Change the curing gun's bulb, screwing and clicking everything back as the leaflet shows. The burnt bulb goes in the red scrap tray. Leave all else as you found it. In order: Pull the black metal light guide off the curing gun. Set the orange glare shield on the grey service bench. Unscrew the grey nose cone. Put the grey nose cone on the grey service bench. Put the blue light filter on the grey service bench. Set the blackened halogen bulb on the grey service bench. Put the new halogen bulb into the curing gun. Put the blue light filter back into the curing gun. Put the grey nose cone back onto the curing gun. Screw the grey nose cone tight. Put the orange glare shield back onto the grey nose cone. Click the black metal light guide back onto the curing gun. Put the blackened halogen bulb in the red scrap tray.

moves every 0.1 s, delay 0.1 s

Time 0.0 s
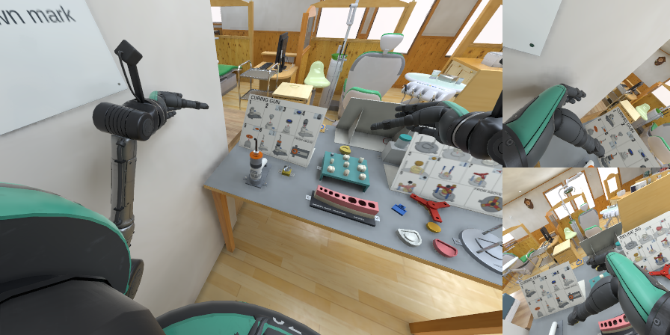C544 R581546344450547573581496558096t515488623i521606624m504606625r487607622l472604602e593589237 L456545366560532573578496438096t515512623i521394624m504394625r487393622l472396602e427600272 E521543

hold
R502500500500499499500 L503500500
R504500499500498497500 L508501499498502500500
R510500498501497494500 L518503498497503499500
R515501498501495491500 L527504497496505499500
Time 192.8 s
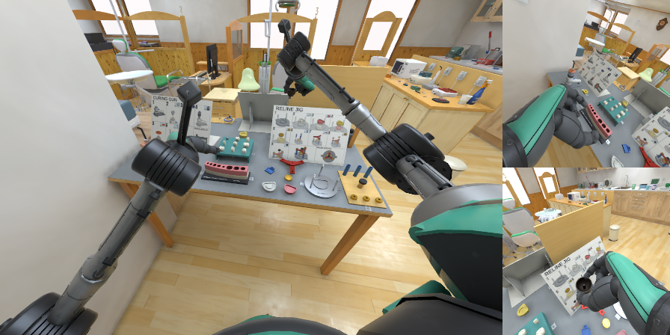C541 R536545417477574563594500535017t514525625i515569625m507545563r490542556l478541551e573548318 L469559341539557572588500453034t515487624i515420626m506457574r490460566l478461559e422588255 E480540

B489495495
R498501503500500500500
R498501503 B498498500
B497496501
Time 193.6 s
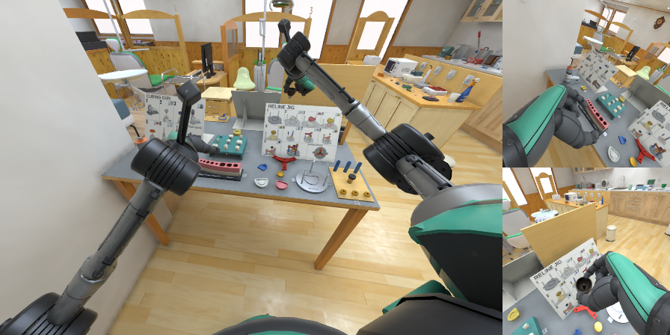C541 R537545417477574563594499535017t514525624i515569625m507545563r490542556l478541551e574548318 L469559341539557572588500453034t515487624i515420626m506457574r490460566l478461559e423588255 E480540

B489483505
B488480506
B486477506
B485475506
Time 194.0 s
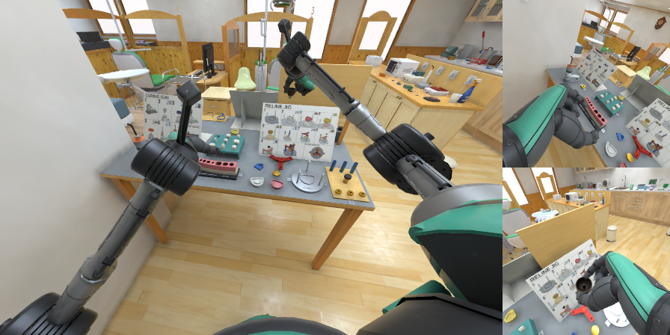C541 R537546417477574563594499535017t514525624i515569625m507545563r490542556l478541551e575548318 L469559341539557572588499453034t515487624i515420626m506457574r490460566l478461559e424588254 E480540

B483473507
B482471508
B480468509
B479466509
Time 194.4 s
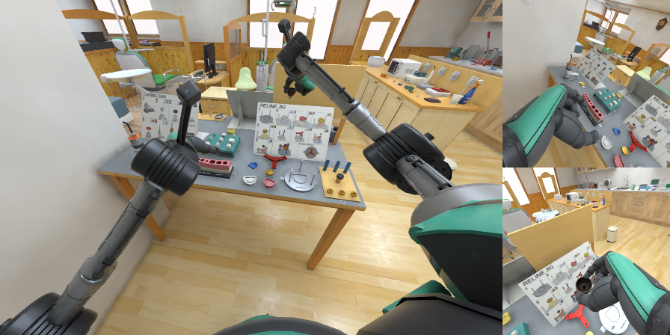C541 R537546417477574563594500535017t514525624i515569625m507545563r490542556l478541551e575548318 L469559341539557572588500453034t515487624i515420626m506457574r490460566l478461559e424588254 E480540

B478464510
B477463510
B476461511
B475460511
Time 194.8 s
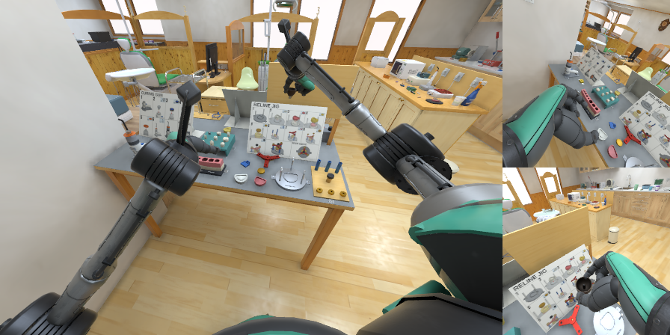C541 R537546417477574563594500535017t514525624i515569625m507545563r490542556l478541551e573548318 L469559341539557572588500453034t515487624i515420626m506457574r490460566l478461559e422588255 E480540

B474458511
B473457511
B473456512
B472455513
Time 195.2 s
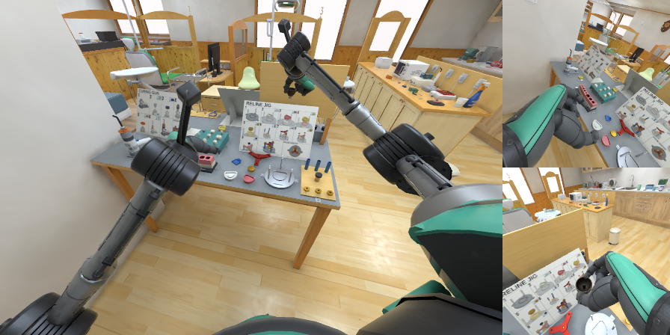C541 R537546417477574563594500535017t514525624i515569625m507545563r490542556l478541551e576548318 L469559341539557572588500453034t515487624i515420626m506457574r490460566l478461559e424588254 E480540

B472454513
B471454512
B471454512
B471453513
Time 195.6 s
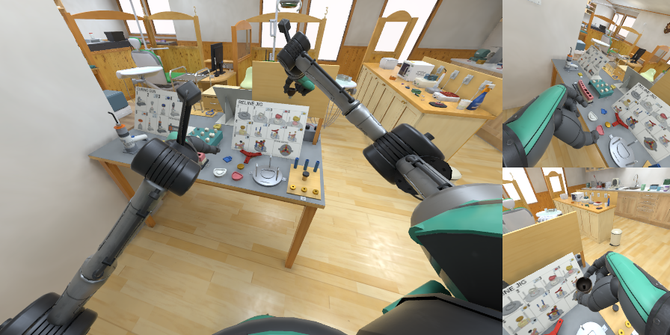C541 R537546416477574563594500535017t514525624i515569625m507545563r490542556l478541551e576548318 L469559341539557572588500453034t515487624i515420626m506457574r490460566l478461559e424588254 E480540

B472453513
B471453513
B471454512
B472454512
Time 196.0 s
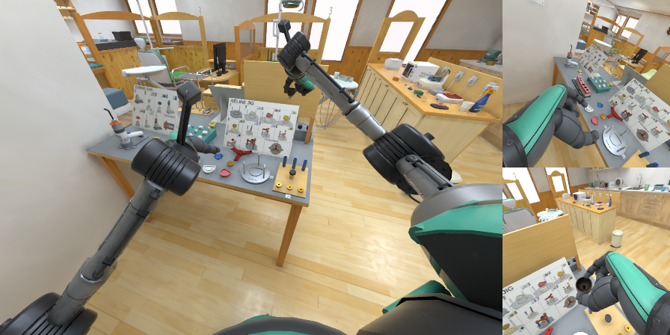C541 R537546416477574563594500535017t514525624i515569625m507545563r490542556l478541551e576548318 L469559341539557572588500453034t515487624i515420626m506457574r490460566l478461559e424588254 E480540

B472455512
B472455513
B473457512
B474458511
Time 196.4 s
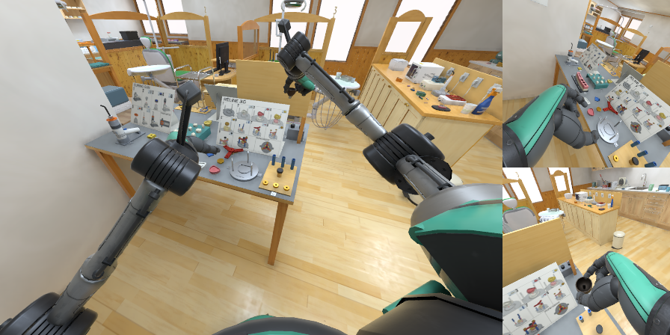C541 R536545417477574563594500535017t514525624i515569625m507545563r490542556l478541551e575548318 L469559341539557572588500453034t515487624i515420626m506457574r490460566l478461559e424588254 E480540

B475459511
B475460511
B476461510
B477463510
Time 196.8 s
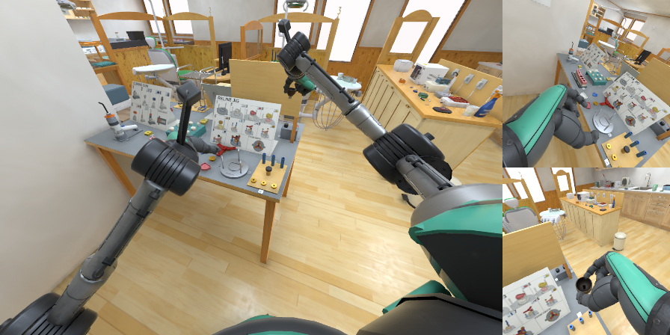C541 R536546416477574563594500535017t514525624i515569625m507545563r490542556l478541551e575548318 L469559341539557572588500453034t515487624i515420626m506457574r490460566l478461559e424588254 E480540

B479465510
B480468509
B481469508
B482472508
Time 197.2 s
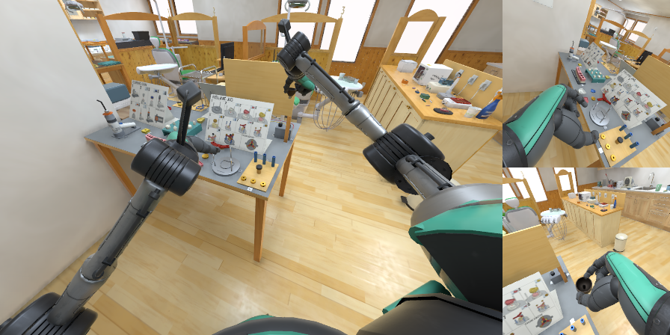C541 R536546417477574563594500535017t514525624i515569625m507545563r490542556l478541551e573548318 L469559341539557572588500453034t515487624i515420626m506457574r490460566l478461559e421588255 E480540

B484474507
B485476506
B486478506
B488481506
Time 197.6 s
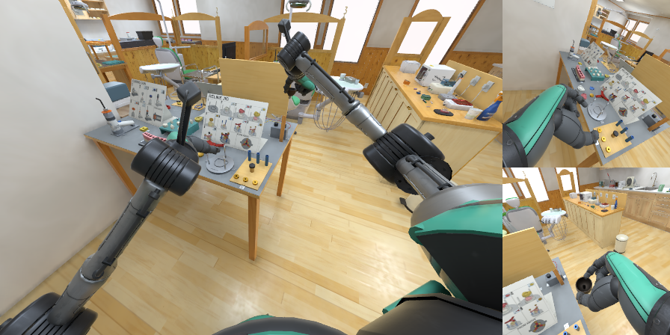C541 R536546417477574563594500535017t514525624i515569625m507545563r490542556l478541551e574548318 L469559341539557572588500453034t515487624i515420626m506457574r490460566l478461559e423588255 E480540

B490484504
B492486503
B493489503
B495492503
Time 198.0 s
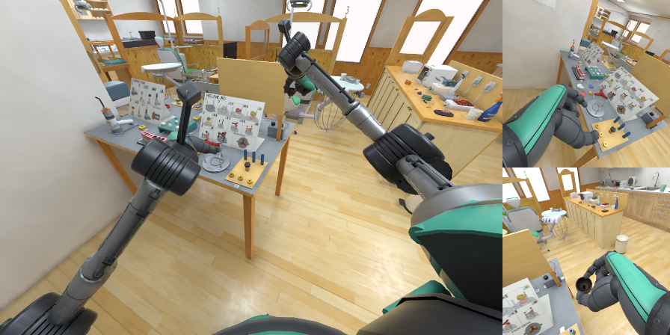C541 R536546417477574563594500535017t514525624i515569625m507545563r490542556l478541551e573548318 L469559341539557572588500453034t515487624i515420626m506457574r490460566l478461559e422588255 E480540

B496495502
hold
B499498500
B500496502
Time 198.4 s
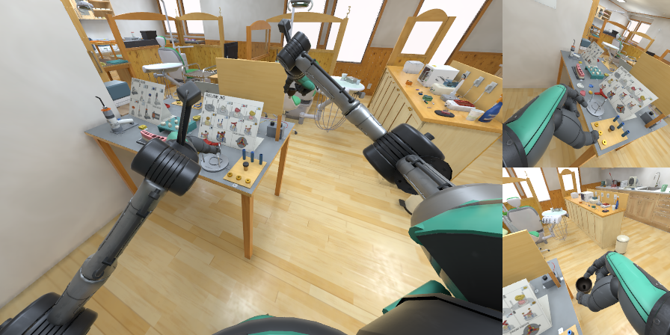C541 R536545417477574563594500535017t514525624i515569625m507545563r490542556l478541551e573548318 L469559341539557572588500453034t515487624i515420626m506457574r490460566l478461559e422588255 E480540

B499491504
B498487506
B497483507
B497480509
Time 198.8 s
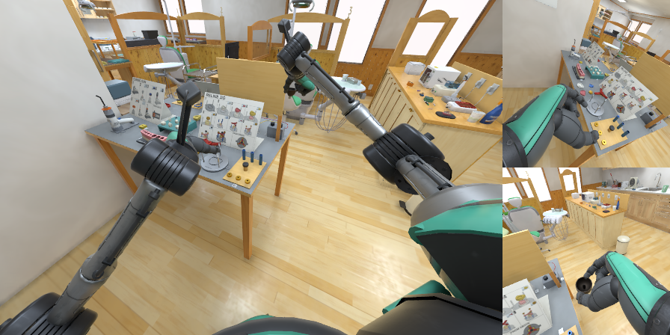C541 R537546416477574563594499535017t514525624i515569625m507545563r490542556l478541551e574548318 L469559341539557572588499453034t515487624i515420626m506457574r490460566l478461559e423588255 E480540

B497476511
B497472514
B496468515
B495465517
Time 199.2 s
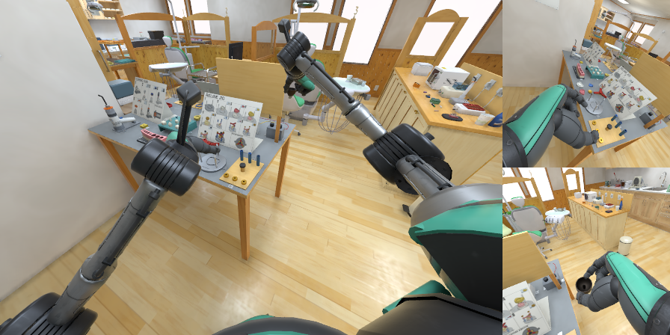C541 R537545417477574563594499535017t514525624i515569625m507545563r490542556l478541551e575548319 L469559341539557572588499453034t515487624i515420626m506457574r490460566l478461559e424588255 E480540

B495462518
B495459520
B495455520
B494453522
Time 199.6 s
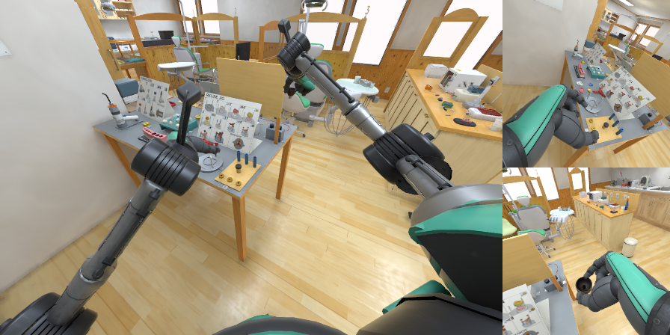C541 R537545417477574563594500535017t514525624i515569625m507545563r490542556l478541551e573548318 L469559341539557572588500453034t515487624i515420626m506457574r490460566l478461559e422588255 E480540

B494451523
B494449524
B494446525
B493445526
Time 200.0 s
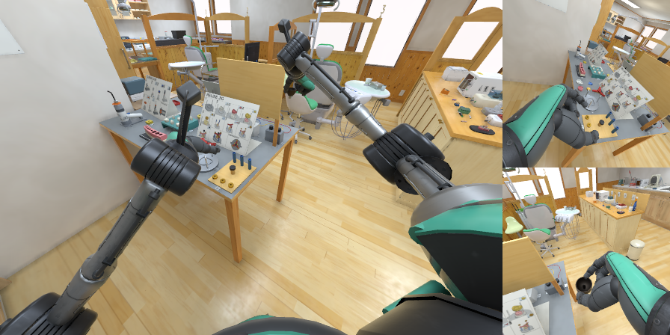C541 R537545417477574563594499535017t514525624i515569625m507545563r490542556l478541551e575548320 L469559341539557572588500453034t515487624i515420626m506457574r490460566l478461559e425588255 E480540

B493444526
B493443527
B493442527
B493442527
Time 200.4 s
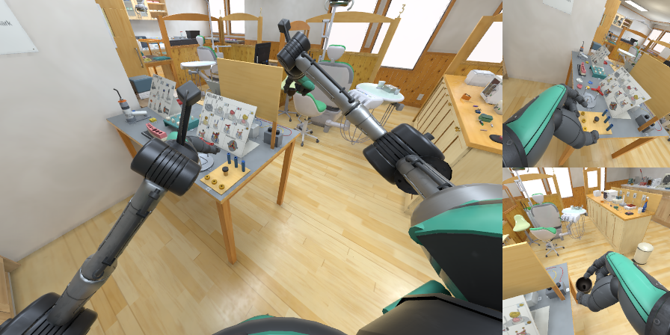C541 R536545417477574563594500535017t514525624i515569625m507545563r490542556l478541551e573548318 L469559341539557572588500453034t515487624i515420626m506457574r490460566l478461559e422588255 E480540

B493442527
B493442527
B493442527
B493443527
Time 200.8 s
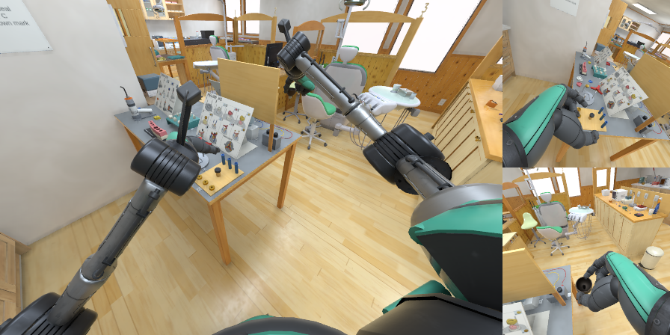C541 R536545417477574563594500535017t514525624i515569625m507545563r490542556l478541551e575548320 L469559341539557572588500453034t515487624i515420626m506457574r490460566l478461559e424588255 E480540

B494445526
B494446525
B494447525
B493449524
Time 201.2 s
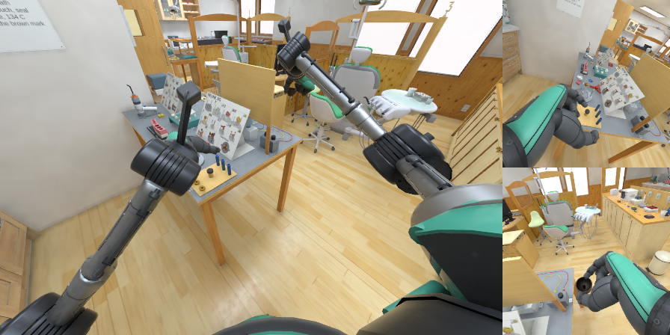C541 R537546417477574563594500535017t514525624i515569625m507545563r490542556l478541551e575548319 L469559341539557572588500453034t515487624i515420626m506457574r490460566l478461559e424588255 E480540

B494452522
B494455521
B495457520
B495460519
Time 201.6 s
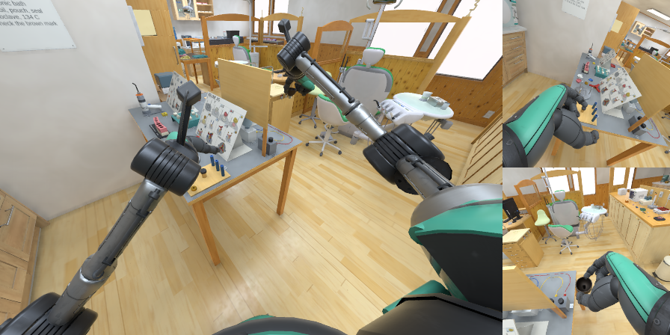C541 R536546417477574563594500535017t514525624i515569625m507545563r490542556l478541551e574548319 L469559341539557572588500453034t515487624i515420626m506457574r490460566l478461559e423588255 E480540

B495463518
B495466516
B496469514
B497473512
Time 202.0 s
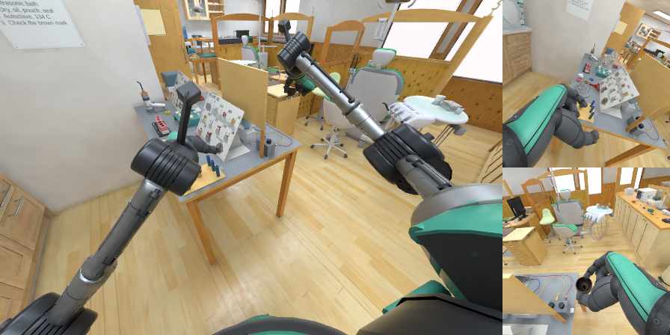C541 R536546417477574563594500535017t514525624i515569625m507545563r490542556l478541551e574548319 L469559341539557572588500453034t515487624i515420626m506457574r490460566l478461559e423588255 E480540

B497478511
B497482509
B498485507
B499489505
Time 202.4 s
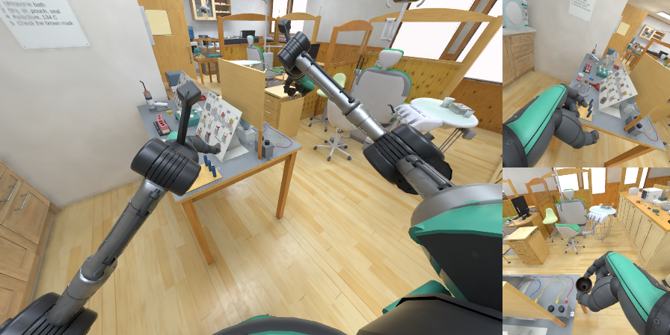C541 R536546416477574563594500535017t514525624i515569625m507545563r490542556l478541551e573548318 L469559341539557572588500453034t515487624i515420626m506457574r490460566l478461559e422588255 E480540

B499493503
hold
B500498501
B500496502
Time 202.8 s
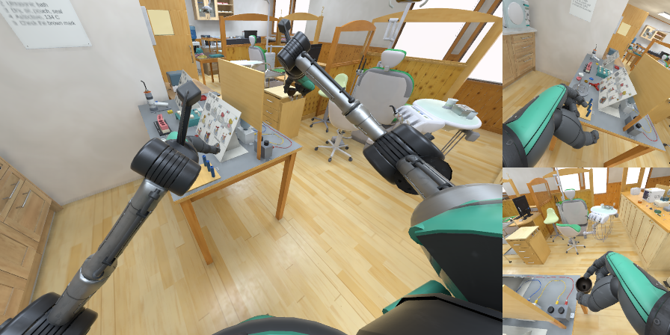C541 R536546416477574563594500535017t514525624i515569625m507545563r490542556l478541551e573548318 L469559341539557572588500453034t515487624i515420626m506457574r490460566l478461559e421588255 E480540

B499492503
B499489505
B498486506
B498482507
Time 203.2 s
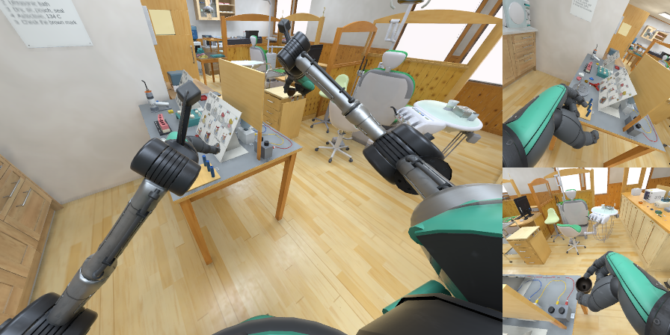C541 R536545417477574563594499535017t514525624i515569625m507545563r490542556l478541551e574548319 L469559341539557572588500453034t515487624i515420626m506457574r490460566l478461559e423588255 E480540

B498479509
B498476511
B497473512
B497470512
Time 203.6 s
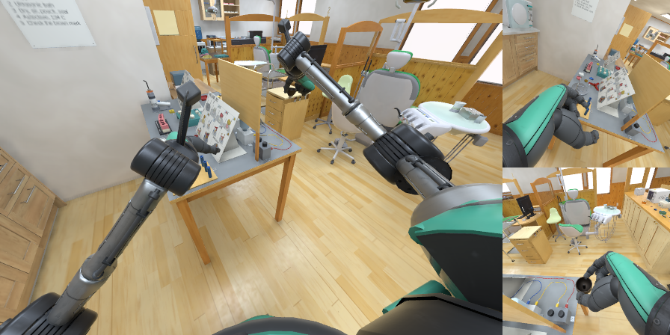C541 R537545417477574563594499535017t514525624i515569625m507545563r490542556l478541551e575548319 L469559341539557572588499453034t515487624i515420626m506457574r490460566l478461559e424588255 E480540

B497468513
B496465515
B496462517
B496459518
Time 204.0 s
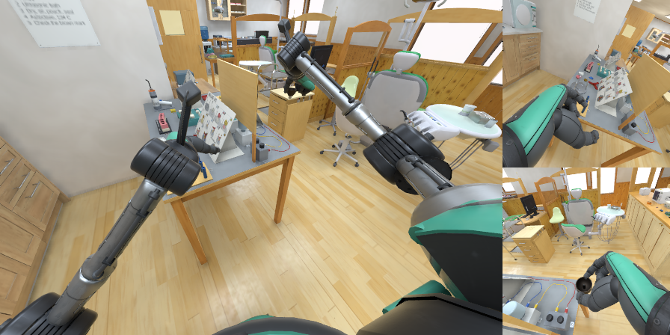C541 R537546417477574563594499535017t514525624i515569625m507545563r490542556l478541551e575548319 L469559341539557572588500453034t515487624i515420626m506457574r490460566l478461559e424588255 E480540

B496457518
B495454519
B495452520
B495451521
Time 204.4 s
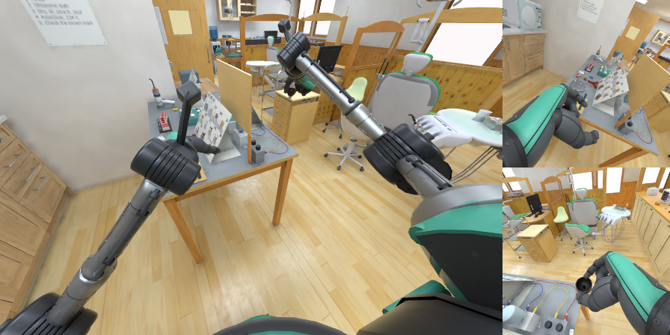C541 R537546417477574563594499535017t514525624i515569625m507545563r490542556l478541551e575548319 L469559341539557572588500453034t515487624i515420626m506457574r490460566l478461559e424588255 E480540

B495449522
B495447522
B495445523
B495445524
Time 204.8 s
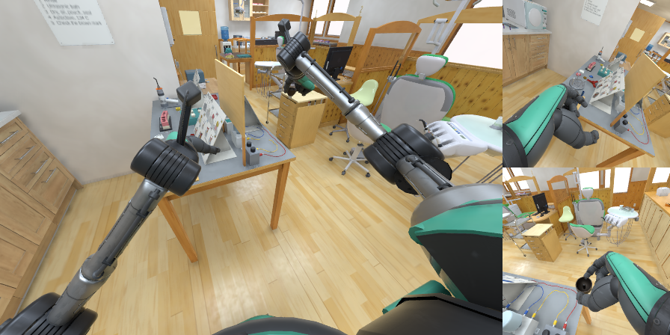C541 R537545417477574563594499535017t514525624i515569625m507545563r490542556l478541551e575548320 L469559341539557572588500453034t515487624i515420626m506457574r490460566l478461559e425588255 E480540

B495443524
B495442524
B495441525
B495441526
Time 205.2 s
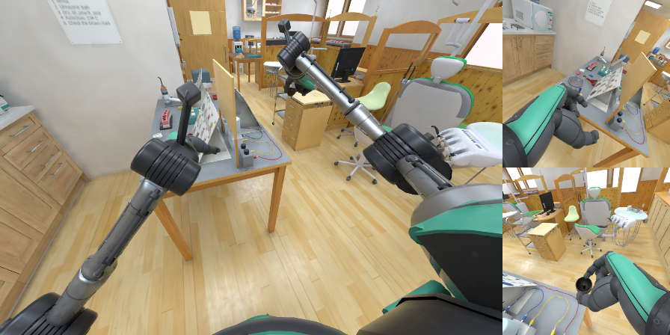C541 R536545417477574563594500535017t514525624i515569625m507545563r490542556l478541551e575548320 L469559341539557572588500453034t515487624i515420626m506457574r490460566l478461559e425588255 E480540

B494440525
B494440525
B495439526
B495439526
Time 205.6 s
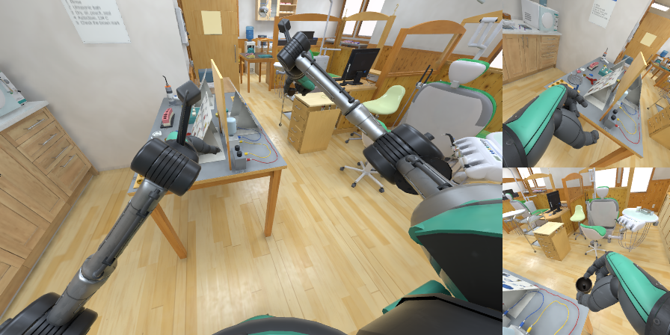C541 R536545417477574563594500535017t514525624i515569625m507545563r490542556l478541551e575548320 L469559341539557572588500453034t515487624i515420626m506457574r490460566l478461559e425588255 E480540

B494440525
B494441525
B495441525
B495442525
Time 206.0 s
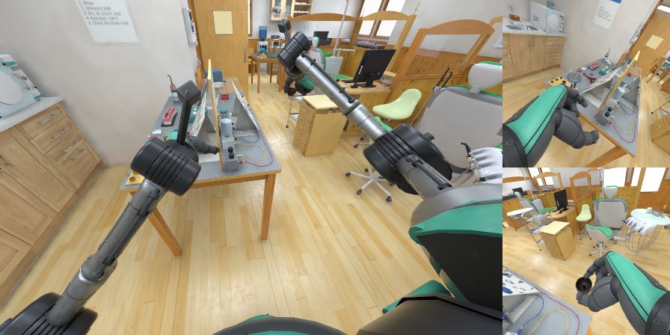C541 R536546417477574563594500535017t514525624i515569625m507545563r490542556l478541551e575548320 L469559341539557572588500453034t515487624i515420626m506457574r490460566l478461559e424588255 E480540

B495443524
B495444524
B495445523
B495447523
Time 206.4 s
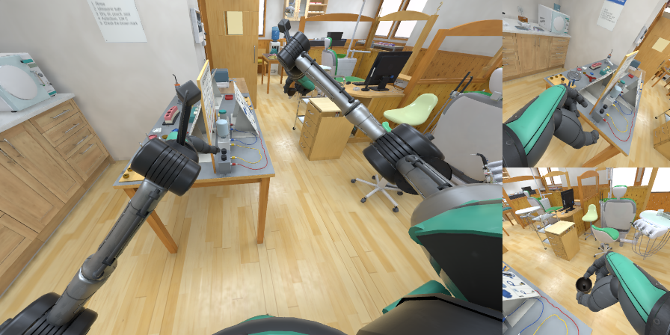C541 R536546417477574563594500535017t514525624i515569625m507545563r490542556l478541551e575548319 L469559341539557572588500453034t515487624i515420626m506457574r490460566l478461559e424588255 E480540

B495449522
B495450521
B495452520
B495454519
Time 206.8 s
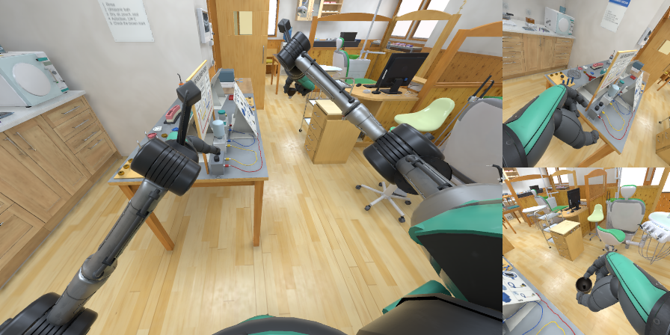C541 R537545417477574563594500535017t514525624i515569625m507545563r490542556l478541551e575548319 L469559341539557572588500453034t515487624i515420626m506457574r490460566l478461559e424588255 E480540

B496457518
B496459518
B496462517
B496464515
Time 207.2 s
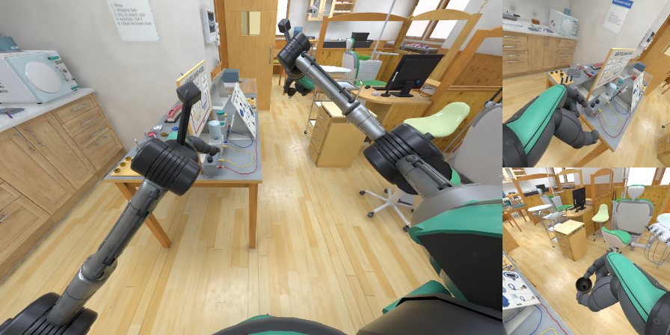C541 R536546416477574563594500535017t514525624i515569625m507545563r490542556l478541551e574548319 L469559341539557572588500453034t515487624i515420626m506457574r490460566l478461559e423588255 E480540

B497467514
B497469513
B497472512
B498476510
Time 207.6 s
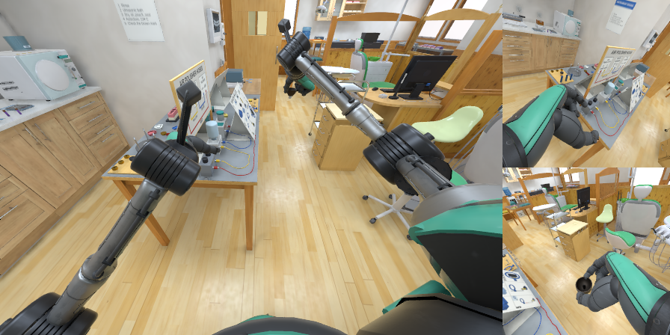C541 R536546417477574563594500535017t514525624i515569625m507545563r490542556l478541551e573548318 L469559341539557572588500453034t515487624i515420626m506457574r490460566l478461559e422588255 E480540

B498479509
B498482507
B498485506
B499488505
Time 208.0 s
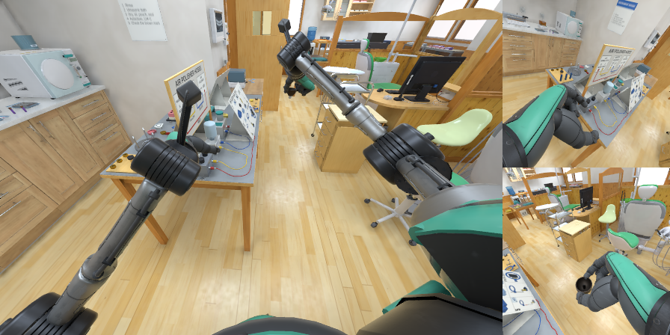C541 R536546416477574563594500535017t514525624i515569625m507545563r490542556l478541551e573548318 L469559341539557572588500453034t515487624i515420626m506457574r490460566l478461559e422588255 E480540

B499491504
B499495502
hold
B500497502
